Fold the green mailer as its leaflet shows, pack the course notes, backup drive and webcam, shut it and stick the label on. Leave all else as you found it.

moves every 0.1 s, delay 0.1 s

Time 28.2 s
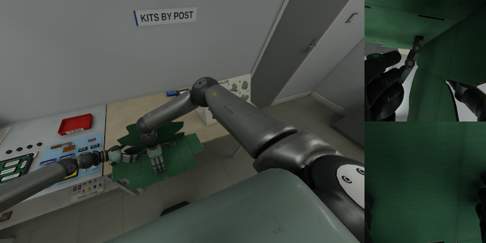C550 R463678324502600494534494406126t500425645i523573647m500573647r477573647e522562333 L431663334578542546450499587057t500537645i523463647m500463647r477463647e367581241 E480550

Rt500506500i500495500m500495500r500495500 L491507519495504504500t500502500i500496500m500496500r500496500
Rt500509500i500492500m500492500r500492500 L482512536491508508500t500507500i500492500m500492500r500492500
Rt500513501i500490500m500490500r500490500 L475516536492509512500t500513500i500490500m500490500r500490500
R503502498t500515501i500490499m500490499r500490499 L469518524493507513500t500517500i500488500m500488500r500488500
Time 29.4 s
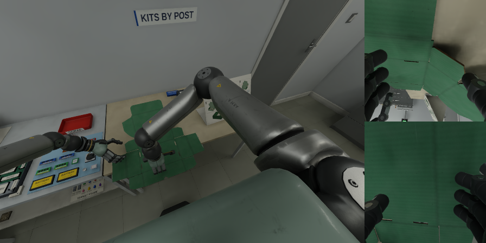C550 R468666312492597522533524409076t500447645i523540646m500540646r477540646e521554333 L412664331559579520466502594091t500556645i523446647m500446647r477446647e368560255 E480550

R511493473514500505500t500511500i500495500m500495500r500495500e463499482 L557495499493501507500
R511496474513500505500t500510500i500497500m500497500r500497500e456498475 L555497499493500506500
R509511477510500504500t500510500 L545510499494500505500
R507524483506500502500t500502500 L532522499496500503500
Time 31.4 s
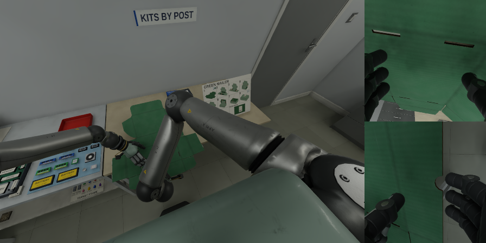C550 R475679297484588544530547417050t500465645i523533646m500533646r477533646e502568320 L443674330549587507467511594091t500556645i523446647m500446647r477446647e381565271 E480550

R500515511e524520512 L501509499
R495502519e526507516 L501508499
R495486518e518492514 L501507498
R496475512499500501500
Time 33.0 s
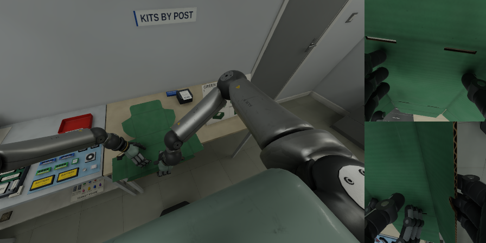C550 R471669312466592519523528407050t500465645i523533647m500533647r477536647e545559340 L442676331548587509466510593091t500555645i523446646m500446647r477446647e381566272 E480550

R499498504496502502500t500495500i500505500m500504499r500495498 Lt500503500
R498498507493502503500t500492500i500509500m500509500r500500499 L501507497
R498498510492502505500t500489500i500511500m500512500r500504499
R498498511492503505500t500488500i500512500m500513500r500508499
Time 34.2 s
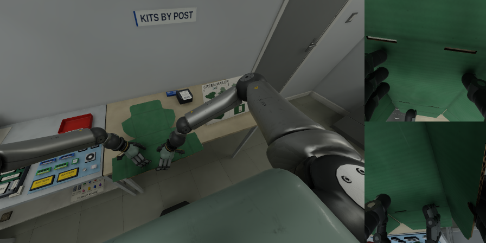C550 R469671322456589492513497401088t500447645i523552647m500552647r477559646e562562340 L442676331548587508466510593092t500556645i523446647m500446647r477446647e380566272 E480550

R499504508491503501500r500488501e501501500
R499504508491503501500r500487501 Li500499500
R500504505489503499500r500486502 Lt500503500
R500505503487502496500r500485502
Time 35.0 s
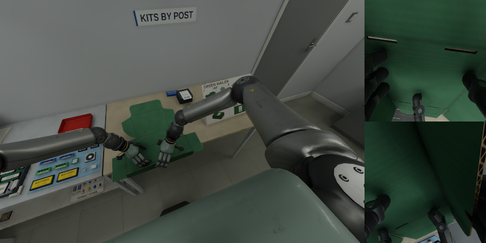C550 R469674323460585467509468406087t500447645i523552647m500552647r477552647e558565340 L442676331548587508466510594092t500556644i523447647m500446647r477446647e381566272 E480550

R502512500
hold
Rt500497500r500489500
R502510498t500496501
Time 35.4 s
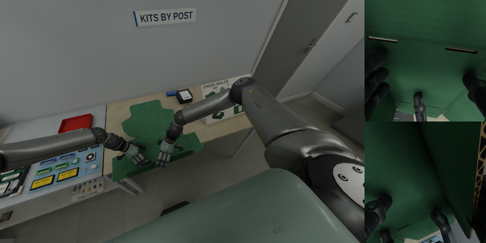C550 R469675324459586469509470405085t500449644i523552647m500552647r477551647e558565340 L442676331548587509466509593092t500556645i523447647m500446647r477446647e380566273 E480550

Rt500495501 L500506497t500502500i500496500m500498500r500498500
Rr500490500 L499498497t500507500i500492500m500495500r500495500
Rt500494501 L496488496t500511500i500487500m500492500r500492500
Rt500493500r500491500 L489482496t500513499i500489500m500490500r500490500
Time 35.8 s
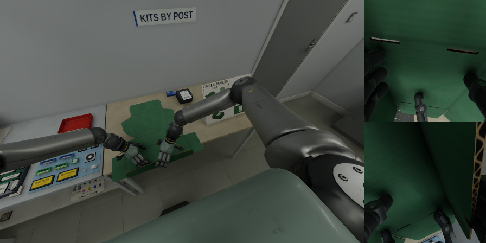C550 R469674324459586469509470405084t500450645i523552647m500552647r477551647e558565340 L441674330548587508466510594102t500562645i523440647m500442647r477442647e379565271 E480550

Rt500492500 L481485493t500510500i500491500m500489500r500489500
Rt500491500 L476490491t500509500i500493500m500489500r500489500
Rr500492500 L475493491t500508500i500491499m500490499r500490499
Rt500491500 L475494491t500509497i500490497m500489496r500489496
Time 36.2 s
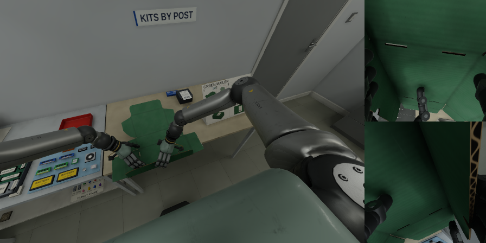C550 R469674324459586469508470405085t500449645i523552647m500552647r477550647e559565340 L431669326548587508466510594126t500575645i523426646m500427647r477427647e374561265 E480550

Rt500490500r500493500 L475494491t500509496i500489495m500489495r500489495
L475494492500500499500t500513492i500489493m500488493r500488493e491493488
Rr500494501 L475495493500501497500t500515491i500488492m500488492r500488492e493492489
Rt500489500 L477497493499503494500t500515489i500487491m500487491r500487491e495498493
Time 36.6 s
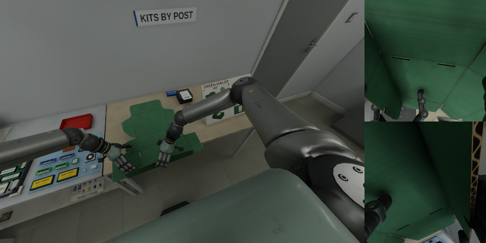C550 R469675324459586469508470405086t500448645i523552647m500552647r477550647e559565340 L421667323550586508467511594126t500586639i523415640m500416640r477416640e370558260 E480550

L479498495499504493500t500513490i500487492m500486491r500486491
Rr500494500 L482499497499504492500t500513489i500486491m500486491r500486491
Rt500489499 L483500497499503491500
Rt500488499 L484500497499503491500t500506494
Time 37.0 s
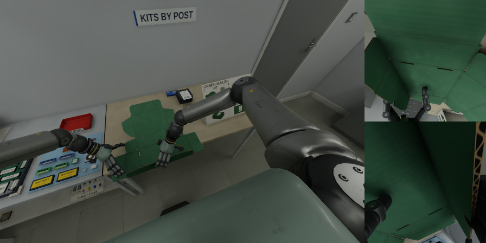C550 R469674324459586469509470405086t500448645i523552647m500552647r477551647e559565340 L413665321561579504474516595126t500600628i523400630m500400630r477399630e369559258 E480550

L484499497500504492500
Rr500495500 L484499498500504492500
Rt500487499 L484500498499504492500
L485503499499504491500
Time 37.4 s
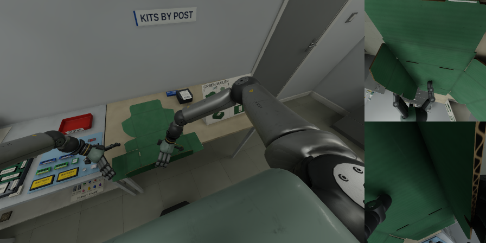C550 R469674324460586469508470405086t500448645i523552647m500552647r477551647e559565340 L406665320570571499482519597126t500602625i523398629m500398629r477398629e370561260 E480550

L486506501499503492500
Rt500486499 L492512506500502494500
L499517512500501497500
Rt500486498r500496500 L502514510
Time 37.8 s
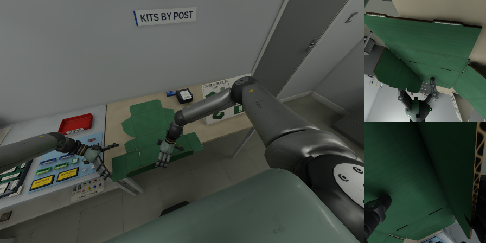C550 R469674324460586469508470405087t500447645i523552647m500552647r477551647e559565340 L402670323576564496487521597126t500602625i523398629m500398629r477398629e377569267 E480550

L502506505
Rt500486498
hold
Rt500485498
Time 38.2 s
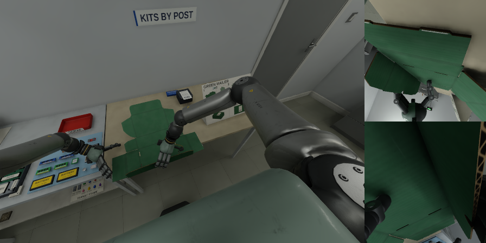C550 R469674323460586469509470405087t500447645i523552647m500552647r477551646e559565340 L403671323576565496487521597126t500602625i523398629m500398629r477398629e378571268 E480550

Rr500496501
hold
L500501501
hold
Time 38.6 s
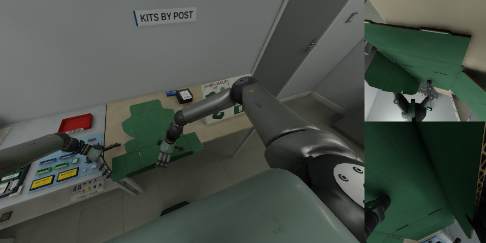C550 R469674323460586469509470405087t500447645i523552647m500552647r477552647e559565340 L402671323576565496487521597126t500602625i523398629m500398629r477398629e378571268 E480550

Rr500496500
hold
Rt500485498
L507501502
L522505508500499500500
L532504507501500500500
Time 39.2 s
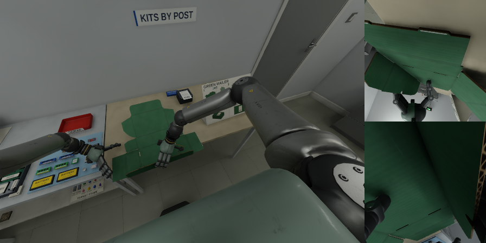C550 R469674323460586469509470405088t500447645i523552647m500552647r477552647e559565340 L404672324576565497487521597126t500602625i523398629m500398629r477398629e379572268 E480550

L529495496504503501500
L521486486508505502500
Rt500484498 L521483483512506504500
L526485489513506504500
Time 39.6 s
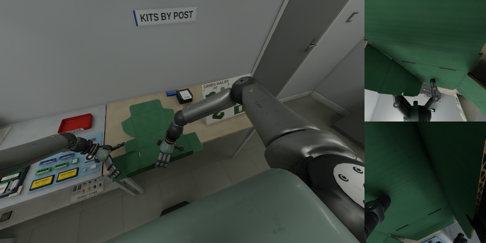C550 R469674323460586469509470405088t500447645i523552647m500552647r477552647e559565340 L417668321574567500492509599126t500603624i523398629m500398629r477398629e372566261 E480550

L533489499511506503500
L531495505507503503500
L517500505504497502500
Rt500486499 L498505500502491500500
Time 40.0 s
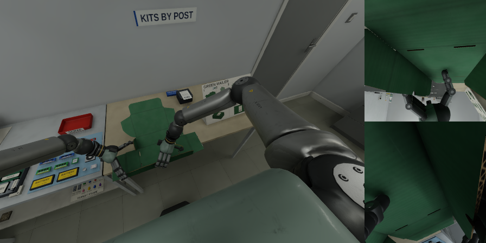C550 R469674324459586469509470405089t500445644i523552647m500552647r477552647e559565340 L428665321571570505495498600126t500603624i523398629m500398629r477398629e369564258 E480550

L484508495501486499500
Rt500487499 L480509494501483498500
L485509497501481498500
Rt500490499r500497500 L490508503501482497500
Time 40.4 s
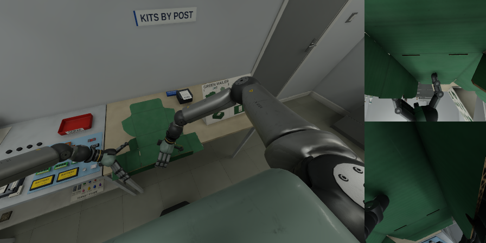C550 R469674324460586470508471405090t500445645i523552647m500552647r477552647e559565340 L422669320569569524470496595126t500603625i523398629m500398629r477398629e364568245 E480550

Rt500501501i500498500m500498500 L492506510500484497500e498508488
Rt500505501i500497500 L491505518499486498500
L491503531498490499500
Rm500498500 L497502537497492499500
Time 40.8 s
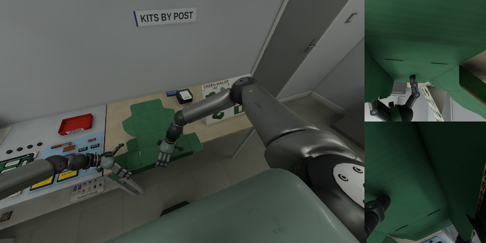C550 R469675325459586470508471405084t500449645i523550647m500550647r477553646e559565340 L417672328565567536452499588126t500603625i523398629m500398628r477396627e365572244 E480550

R503510496 L510501537496490499500
Rt500499500 L518501529496492499500r500502502
Rt500498500 L517501515497500499500
Rt500497500r500496500 L510502503499508499500r500503502
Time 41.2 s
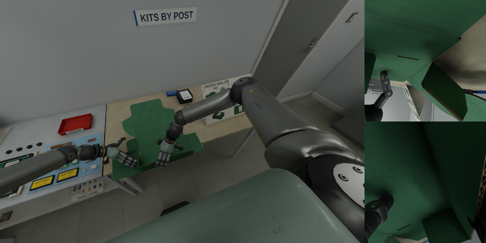C550 R469675324459586470508471405081t500450645i523549647m500549647r477553646e559565339 L422673339564568537446505584126t500603625i523398629m500398629r477396628e370575252 E480550

Rm500501500 L504501496500514499500
Ri500501500 L501501492500518499500r500502501
L500500493500519500500
Rr500496501 L494501491499517498500
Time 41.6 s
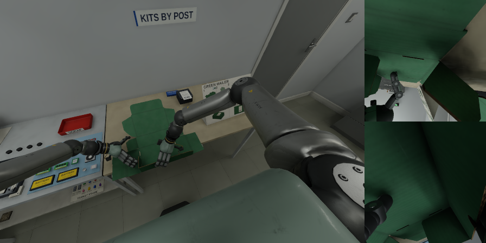C550 R469675324459586470508471405083t500450644i523549647m500550647r477554646e559565340 L423673337571567523464505593126t500603625i523398629m500398629r477400630e374574261 E480550

Rt500497501 L481498489496513492500r500498499
L469497486492510488500
Rr500496500 L465496485491509487500r500498499
L471495488492508488500
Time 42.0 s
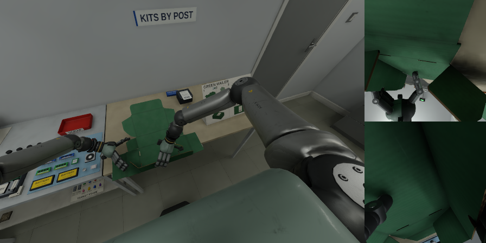C550 R469675324459586470508471405083t500449644i523550647m500550647r477554647e559565339 L414672332581558504484515597126t500603625i523398629m500398629r477398629e382577269 E480550

L485496494
hold
hold
hold
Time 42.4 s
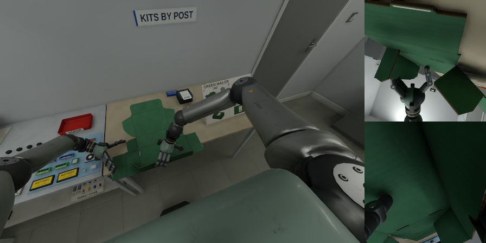C550 R469675324459586470508471405083t500450644i523550647m500550647r477554646e559565339 L408671329586551497491521597126t500603625i523398629m500398629r477397629e386581272 E480550

hold
hold
L501499499
L501499498
hold
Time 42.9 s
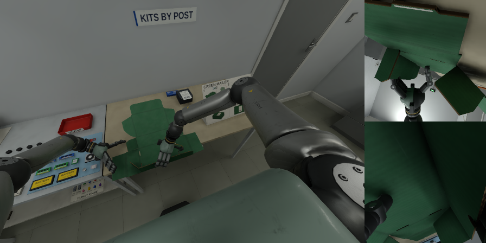C550 R469675324459586470508471405083t500449644i523550647m500550647r477554646e559565339 L408671329586551497491521597126t500603625i523398629m500398629r477397629e386580271 E480550

hold
hold
L511500507500501499500
L523500514499502498500
L530501515499501498500
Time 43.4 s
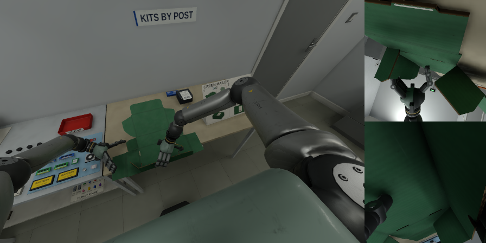C550 R469675324459586470508471405083t500449644i523550647m500550647r477554646e559565340 L411671331586550496492522597126t500603625i523398629m500398629r477397629e390582274 E480550

L532501512
L533500510500499498500
L532499509
L522495500501499497500
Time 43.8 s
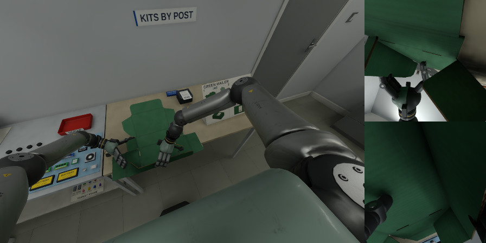C550 R469675324459586470508471405083t500450644i523550647m500550647r477554646e559565339 L425671337588548496493523597126t500603625i523398629m500398629r477397629e393583276 E480550

L511490491504499496500
L506490485507498496500
L507492483509498498500
L509496482510497499500
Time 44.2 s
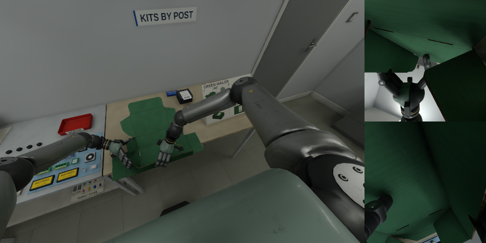C550 R469675324459586470508471405083t500450644i523550647m500550647r477554646e559565339 L430668333590544501491516598126t500603624i523398629m500398629r477397629e382580267 E480550

L510498482510497499500
L511500482509497500500e482499474
L510501483507497500500e486499478
L507500489504498500500t500499501
